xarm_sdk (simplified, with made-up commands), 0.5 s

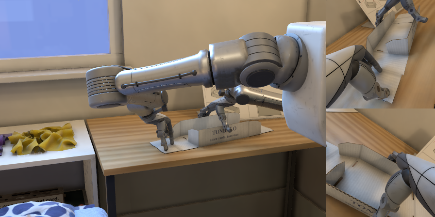R 651 89 804, -7 18 -98, 98 21 -3, 104, tips 6 -40 114, 25 143 111, 7 143 112, -11 144 108. L 601 292 780, -16 -24 -96, -81 59 -1, 29, tips 13 -17 134, 16 -79 135, 7 -47 80, -11 -44 71. Base. Camera -708 713 1305, 92 -28 -27, -29 -96 -1
right.set_servo_cartesian([651.2, 88.9, 803.7, -178.1, -11.1, 101.9])
right.set_gripper_position(850)
right.move_thumb(5.7, -39.6, 114.3)
right.move_index(24.9, 143.0, 111.5)
right.move_middle(6.8, 143.0, 112.3)
right.move_ring(-11.3, 143.6, 108.4)
left.set_servo_cartesian([600.9, 292.3, 780.1, -179.6, -16.7, -126.4])
left.set_gripper_position(241)
left.move_thumb(13.1, -17.2, 134.3)
left.move_index(16.3, -79.0, 135.5)
left.move_middle(6.9, -46.7, 80.0)
left.move_ring(-10.7, -43.5, 71.5)
base.move(0.0, 0.0, 0.0)

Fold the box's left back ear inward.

right.set_servo_cartesian([653.9, 83.2, 803.3, -178.5, -10.9, 102.5])
right.move_thumb(5.7, -40.6, 111.3)
right.move_index(24.7, 139.9, 112.8)
right.move_ring(-11.2, 143.5, 108.5)
left.set_servo_cartesian([593.7, 294.6, 766.9, -179.6, -17.5, -125.9])
left.set_gripper_position(185)
left.move_thumb(14.4, -24.4, 134.1)
left.move_index(16.5, -79.5, 135.9)
left.move_middle(6.9, -46.8, 80.2)
left.move_ring(-10.7, -43.5, 71.6)
